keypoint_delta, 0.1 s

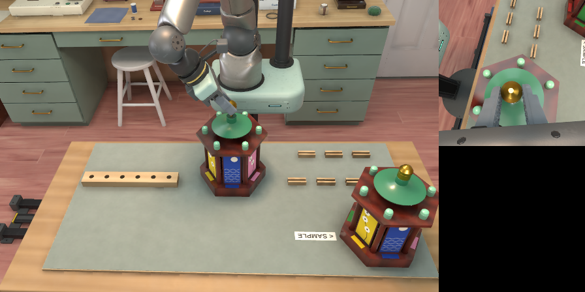R 0 560 758, 56 82 12, 22 0 -98, 26. Camera 820, -3 67 74, 100 4 0

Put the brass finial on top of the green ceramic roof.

R500507500506500475494500525
